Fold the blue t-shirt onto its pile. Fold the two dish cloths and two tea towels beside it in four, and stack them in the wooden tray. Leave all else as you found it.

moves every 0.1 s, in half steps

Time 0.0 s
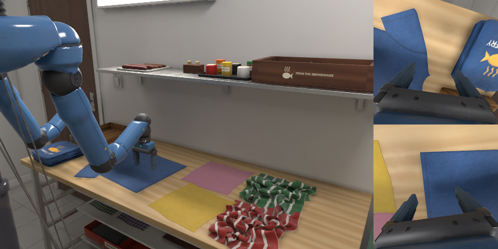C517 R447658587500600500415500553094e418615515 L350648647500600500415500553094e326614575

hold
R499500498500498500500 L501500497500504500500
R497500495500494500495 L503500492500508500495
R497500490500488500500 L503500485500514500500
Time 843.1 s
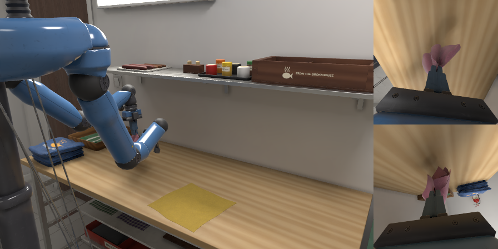C517 R438645625451566558423500436003e442612516 L427633640509599491577499563003e376596583

hold
hold
hold
hold
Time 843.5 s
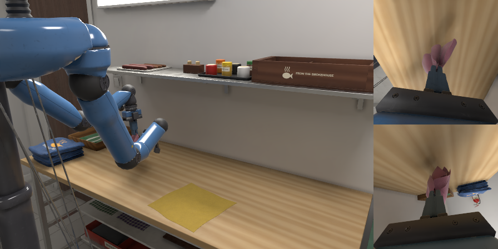C517 R438645626451566558423500436003e442612516 L427633640509599491577499563003e376596583

hold
hold
hold
hold
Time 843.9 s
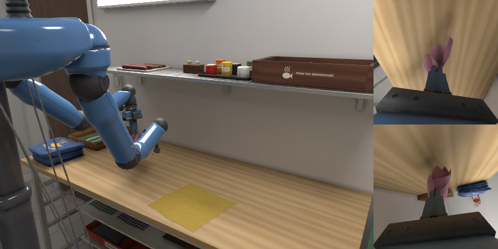C517 R438645626451566558423500436003e442612516 L427633640509599491577499563003e376596583

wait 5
R500500500500500500505
hold
R501500497500500500514
hold
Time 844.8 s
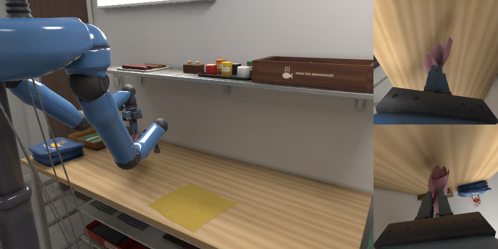C517 R438645625451566558423500436017e442612516 L427633640509599491577499563003e376596583

R501498497500500500514
R503498496
R503500496503500501511
R503502496504500503500
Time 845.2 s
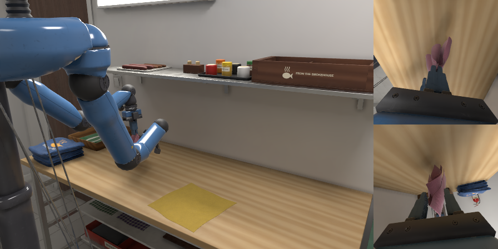C517 R439645625451565558423500436041e442613515 L427633640509599491577499563003e376596583

R505504493504500503508
R509506491505500504500
R509508491505500504505
R508508489506500504500
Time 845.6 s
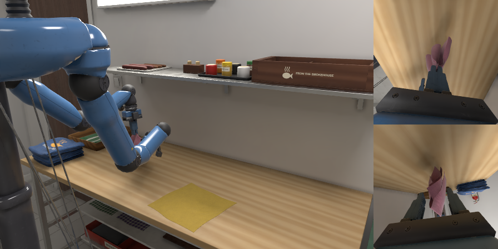C517 R441647623449561560423500436055e443614513 L427633640509599491577499563003e376596583

R508508489507500505500
R506508490505500504500
R504504494
hold
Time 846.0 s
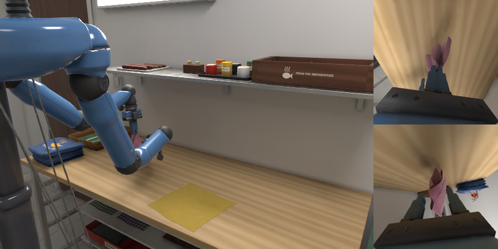C517 R442648621448559562423500436055e443615510 L427633640509599491577499563003e376596583

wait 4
R498498501
hold
hold
R500500500
hold
R500500500
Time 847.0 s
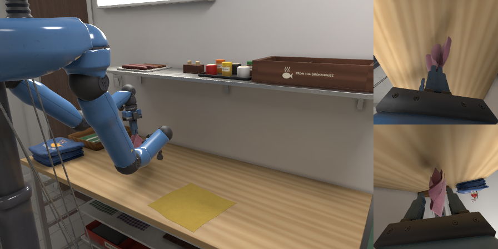C517 R442648621448559562423500436055e443615511 L427633640509599491577499563003e376596583

R499502503497496504500
R497506504494492505497
R496508506489490505500
R496510509488488506500
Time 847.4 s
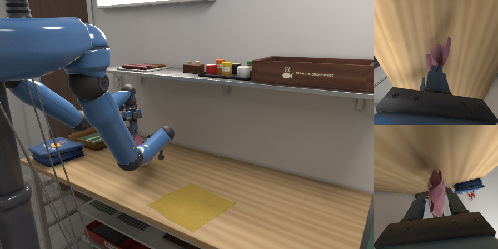C517 R441650622443559557427494432054e445612515 L427633640509599491577499563003e376596583

R496512509488486508496
R497512508488486508496
R496510506488486506500
R496508506488488506500
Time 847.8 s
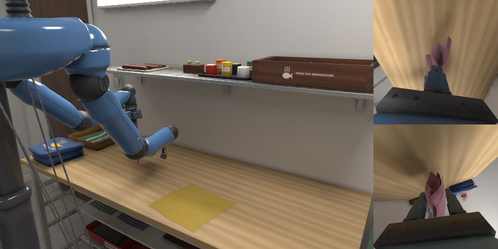C517 R440652624434560544435484426048e449605525 L427633640509599491577499563003e376596583

R498506505491490505500
R499504503495494503500
hold
hold
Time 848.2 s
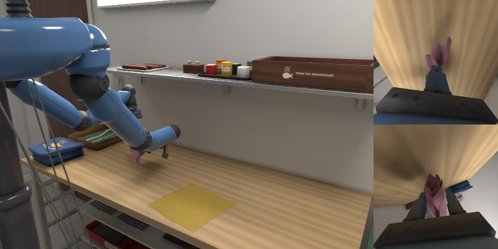C517 R440654625430560538440478423048e452600531 L427633640509599491577499563003e376596583

hold
hold
R498500501500500500491
R496500502500500500482
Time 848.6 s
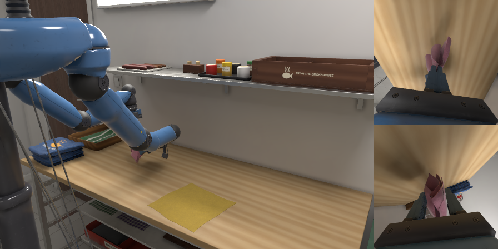C517 R440654625430560538439478423046e452600531 L427633640509599491577499563003e376596583

R496500502
R498502501500500500481
hold
R497500499
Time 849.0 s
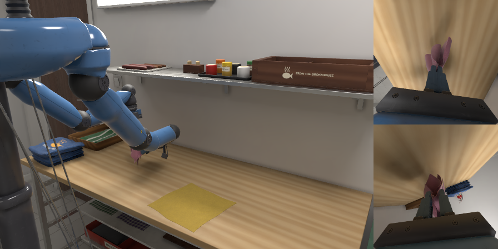C517 R439654626430560538439478423020e452599531 L427633640509599491577499563003e376596583

R497500499500500500490
hold
hold
hold
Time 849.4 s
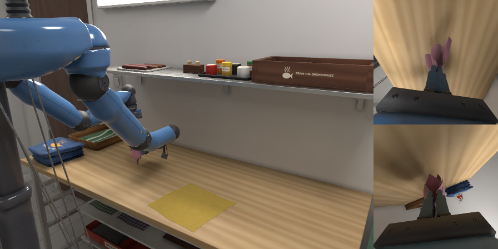C517 R439654626430560538439478423011e451600531 L427633640509599491577499563003e376596583

R500498500500500500495
hold
hold
hold
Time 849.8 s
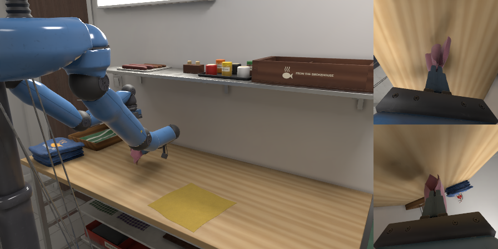C517 R439654626430560538439478423003e451599531 L427633640509599491577499563003e376596583

hold
hold
hold
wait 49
R503498496499502494500
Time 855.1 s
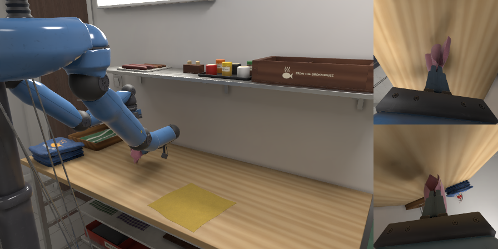C517 R439654626430560538439478423003e451599531 L427633640509599491577499563003e376596583

R505494493501504488500
R507488492499506485500
R509484491495506482500 L500498500
R511480490494504480500 L502500504
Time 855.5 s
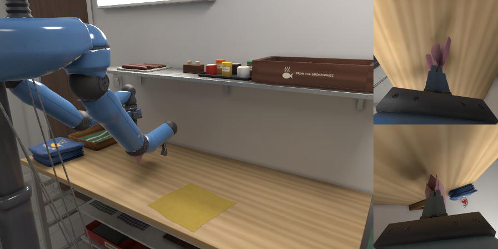C517 R441652624439568540434484426003e449604526 L427633640509599491577499563003e376596583

R514478493494504479500 L504500507501500497500
R518480495493506477500 L506500508503500496500
R517478498494506476500 L507500510503500496500
R513476500494506476500 L507500510503500496500
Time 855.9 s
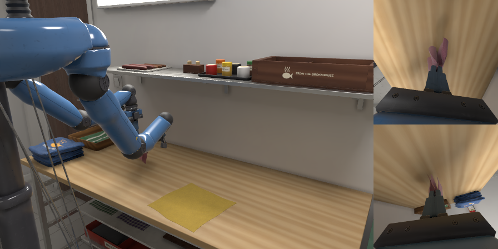C517 R445647623454580538429493430003e446606525 L429634642511599492577497563003e376595584

R515478503494506476500 L508498512504500495500
R516480505495506478500 L509500513504502495500
R515480508498508479500 L510500515504502495500
R515480512498508479500 L511500517504500495500
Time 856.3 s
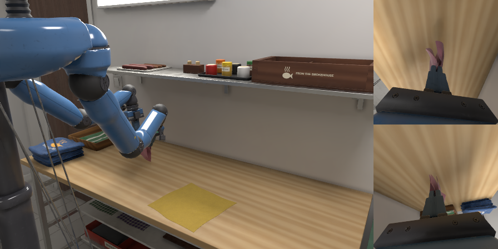C517 R448642624471588538425503434003e444605526 L431634645514599495578492562003e376594585

R515482512498508479500 L511500517504500495500
R515484512497506481500 L513500516505500493500
R514486515496504484500 L514500518505500493500
R515486517496502484500 L515500520505500493500
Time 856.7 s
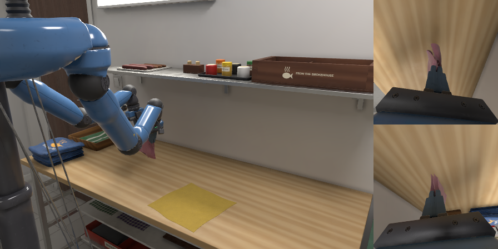C517 R451639627485592537423513437003e442603530 L433634648519598498577486562003e377593586

R519488519499502485500 L518500522507502492500
R523490524503504483500 L523502527511502490500
R527490527503504480500 L526502529511500487500
R532490531505504479500 L533500533512500485500
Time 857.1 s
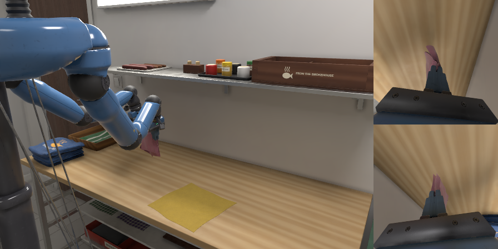C517 R457637632498593537424523439003e441599534 L438634654526596505576476560003e377591587

R536490535509504478500 L537502537515502481500
R539494536510504475500 L542504542517502480500
R540494538511504474500 L542502543517502480500
R536496535511504478500 L540500538515502481500
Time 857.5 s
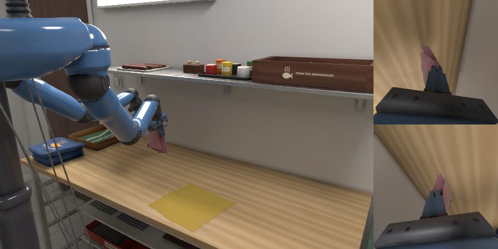C517 R465635641516589543429541443003e441596538 L448635663540590514572459556003e378588589

R532498531511502483500 L533502533513500482500
R523498522509502486500 L524502526511500487500
R516498514506502490500 L517498516507500492500
R508498507 L508498507504500495500
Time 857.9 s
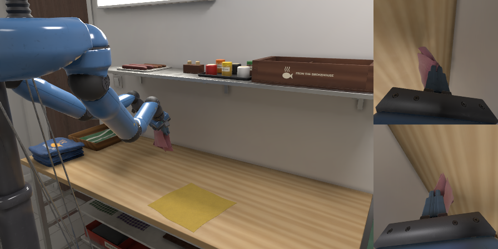C517 R471635646526584548433552447003e441594540 L453635669549585521568448552003e379586591

hold
R500498500 L500500500
hold
hold
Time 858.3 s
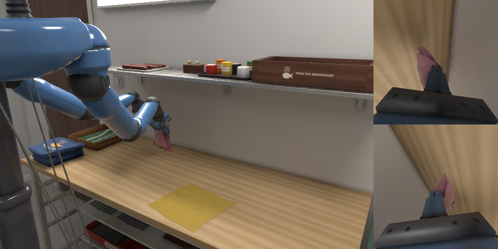C517 R471635647527583549433552447003e441594540 L454635669550584522568447551003e379586591

hold
hold
hold
hold
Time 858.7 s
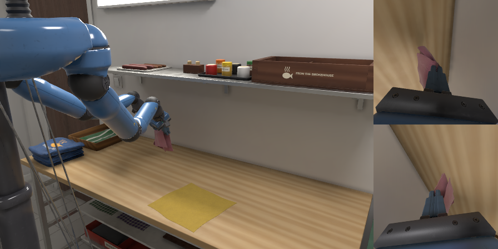C517 R471635647526583549433552447003e441594540 L454635669549584522568447551003e379586591

hold
hold
hold
hold
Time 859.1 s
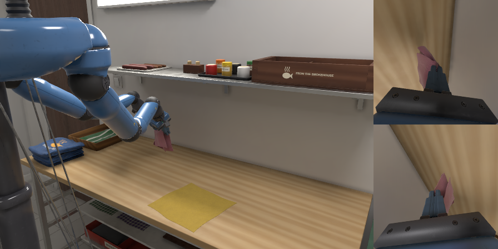C517 R471635647526583549433552447003e441594540 L454635669549584521568447551003e379586591

hold
hold
B500500499
B498503497
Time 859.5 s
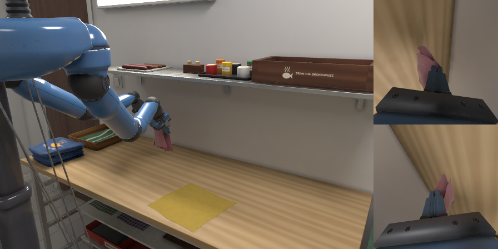C517 R471635647527583549433552448003e441594540 L454635669549584521568447551003e379586591

B496507494
B494511491
B492515488
B490519485
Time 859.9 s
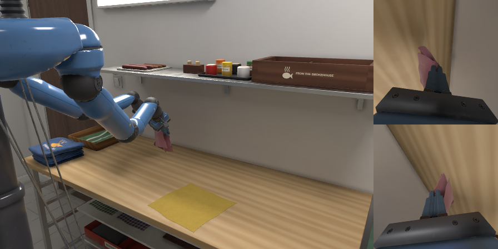C517 R470635644528583548431552450003e437594538 L454635667550584520569447549003e377586591

B489522482
B487525480
B486529477
B484532474
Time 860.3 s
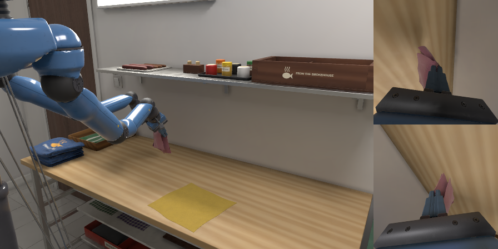C517 R468635639531583546428552454003e428594535 L453635663551584517572447545003e371586592

B483534472
B481537470
B480540468
B479542466
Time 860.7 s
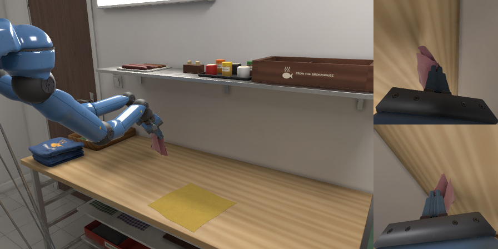C517 R463635630535583543424552462003e414594532 L450635656553584511576447537003e363586594

B478544465
B478546463
B477548462
B476549461
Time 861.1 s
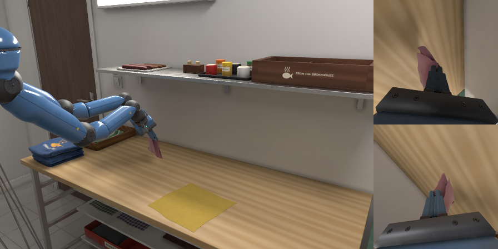C517 R456635622540583538420552471003e397594530 L447635649554584505580447528003e353586597

B476550460
B476550459
B475551459
B475551459
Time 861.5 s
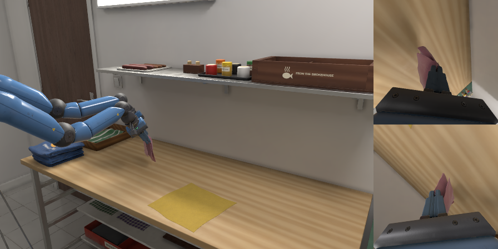C517 R449635614544583533417552480003e377594529 L442635642554584499583447519003e342586602

B475551459
B476550459
B476549460
B476548462
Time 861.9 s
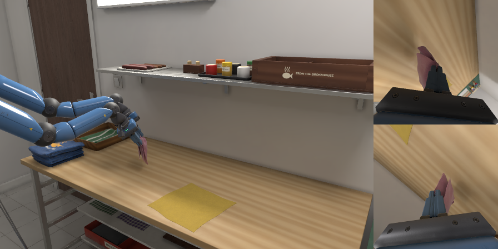C517 R438635606549583527415552492003e358594532 L436635634553584492585447507003e332586608

B477547463
B478546463
B479544464
B479541467
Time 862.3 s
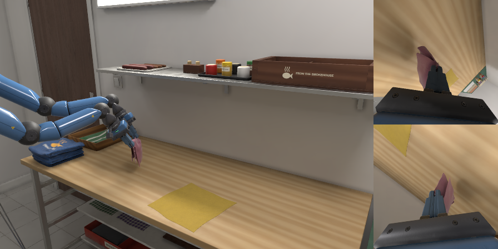C517 R430635601551583522415552500003e341594536 L431635630552584486585447499003e324586614

B481538469
B482536471
B483534473
B484531475
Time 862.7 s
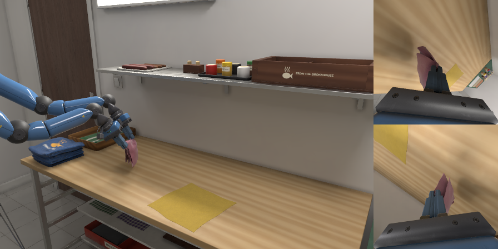C517 R422635597553583517415552509003e327594541 L425635625551584481584447490003e318586620

B486527477
B488524481
B490520484
B491517486
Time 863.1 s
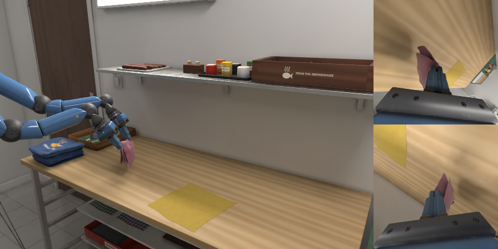C517 R417635595554583513416552514003e319594545 L422635623550584478584447485003e314586625

B493513489
B495510492
B497506495
hold
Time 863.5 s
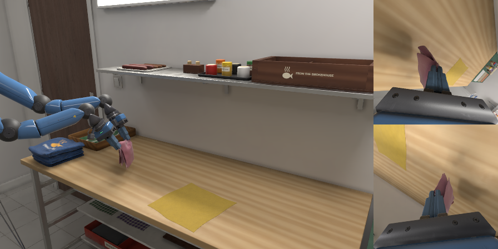C517 R415635595554583512416552516003e315594546 L421635623549584477583447483003e313586627

B496503498
B491507494
B485512489
B479517486
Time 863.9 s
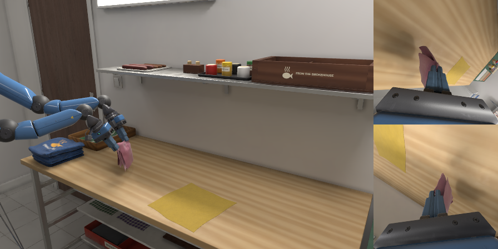C517 R412636592554583511416552518003e311594547 L418636620548584476583448481003e310586627

B473522483
B468527479
B465530476
B463532474
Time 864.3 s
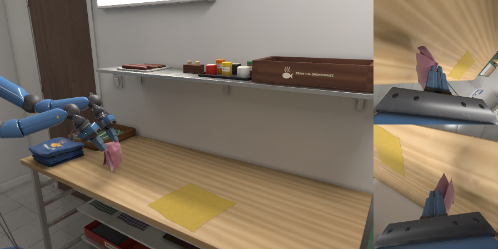C517 R396635591555583507418552523003e295594551 L404635618547584473581447476003e299586631

B460534472
B458535471
B458536470
B458536470
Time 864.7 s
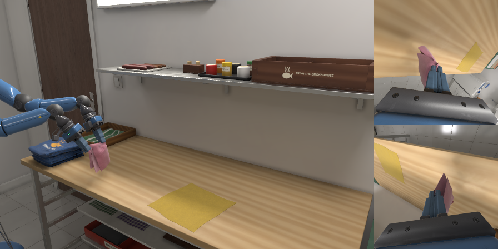C517 R380635588555583503420552530003e273594558 L390635615544584469579447469003e284586637

B459535471
B461533473
B463531475
B467528477
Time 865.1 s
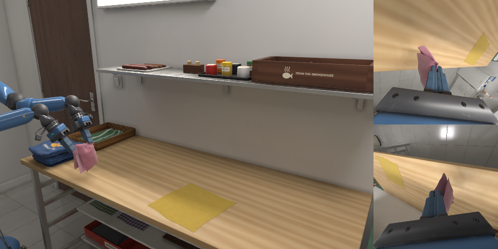C517 R359635588555583498423552537003e252594566 L372635613541584465576447462003e271586645

B471524480
B476520484
L502502498 B481515487
B488510491
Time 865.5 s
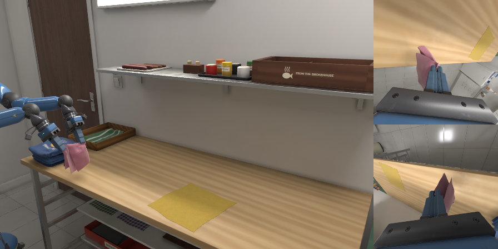C517 R349635588555583495425552541003e240594573 L363635613540584463574447459003e262586650

B494505496
B498504499
B497508498
B494517496
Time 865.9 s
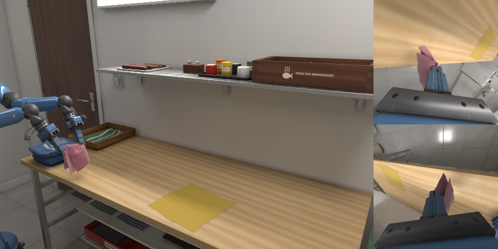C517 R349636589555583495425552542003e238594575 L363636613539584463574447458003e261586652

B491527494
B488536493
B485542492
B484545490
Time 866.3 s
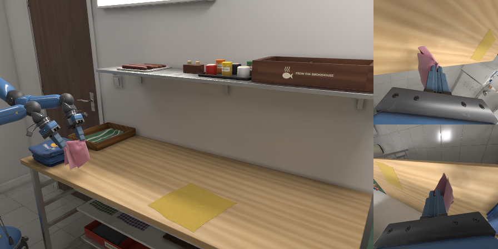C517 R345635602555583493426552543003e235594588 L359635627538584462573447456003e259586665

B485547489
B485547490
B485545490
B486541491
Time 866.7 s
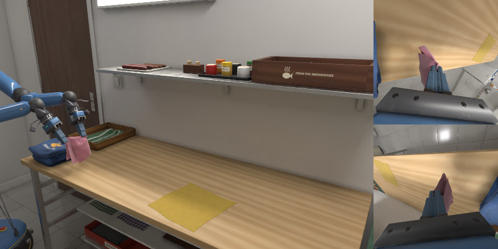C517 R341635618555583491428552546003e230594608 L356636642537584461571447454003e257586683

B488537492
B490530493
B492522495
B495513497
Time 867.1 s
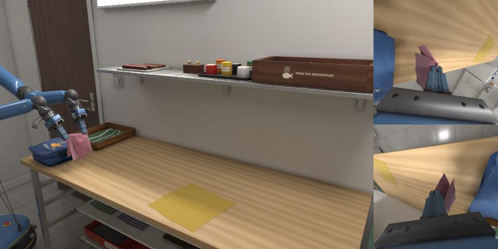C517 R338635628555583490429552547003e228594621 L354635652536584460570447453003e256586696

B499506499
B502507500
B505515500
B509527500
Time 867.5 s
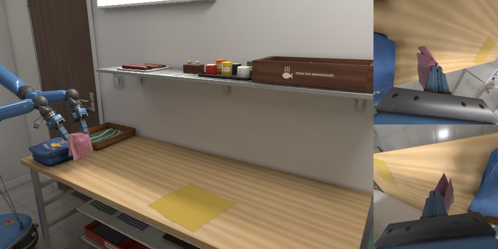C517 R340635630555583491429552547003e229594625 L356635653537584461570447452003e258586700

B512538500
B514547500
B516554500
B518558500
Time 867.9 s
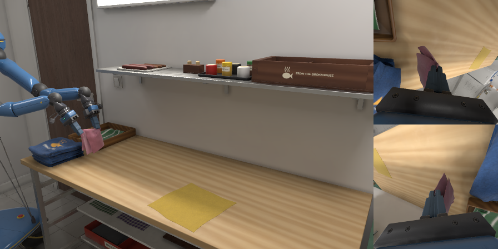C517 R351635648555583491429552547003e240594643 L367635672536584460570447453003e269586717

B519560499
B519560499
B519560500
B518557500
